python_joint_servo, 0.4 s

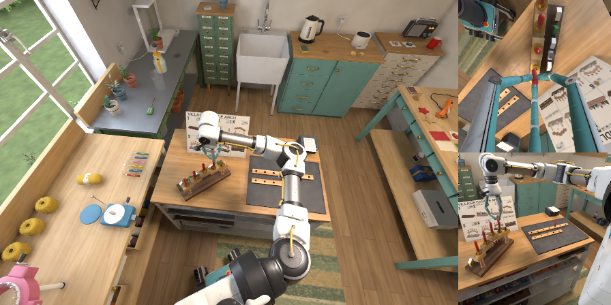R joints 82 41 -77 102 85 -99 73, 604 -177 268, -1 0 -100, 97 -25 0, 10, tips 0 -11 199, 10 6 200, -10 6 200. Torso joints 477. Base. Camera 56 -22 1174, 51 -23 -83, -40 -91 1
arm.servo_j([1.424, 0.723, -1.336, 1.773, 1.485, -1.722, 1.282])
arm.gripper.move(0.010)
arm.move_thumb(0.000, -0.011, 0.199)
arm.move_index(0.010, 0.006, 0.200)
arm.move_middle(-0.010, 0.006, 0.200)
torso.move(0.477)
base.move(0.000, 0.000, 0.000)

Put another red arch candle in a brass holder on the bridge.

arm.servo_j([1.412, 0.714, -1.340, 1.769, 1.471, -1.708, 1.285])
arm.gripper.move(0.000)
arm.move_thumb(0.000, -0.007, 0.198)
arm.move_index(0.001, 0.002, 0.197)
arm.move_middle(-0.003, 0.003, 0.198)
